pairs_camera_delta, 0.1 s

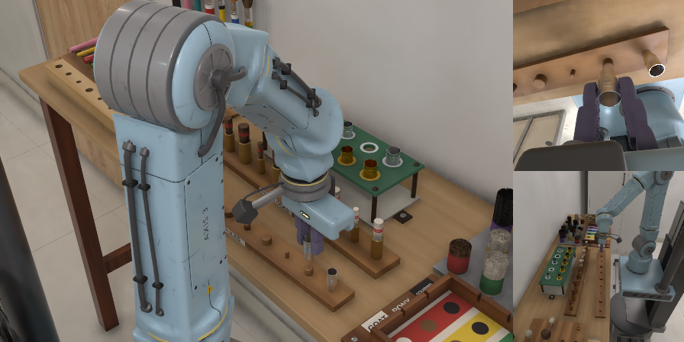R 70 94 1025, 6 80 60, 62 44 -65, 18. Base. Camera 765, -5 -80 -60

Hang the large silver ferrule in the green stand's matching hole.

position x=+16 y=-48 z=+6 rotation rx=-0.1 ry=-0.1 rz=+0.1 grip=-6
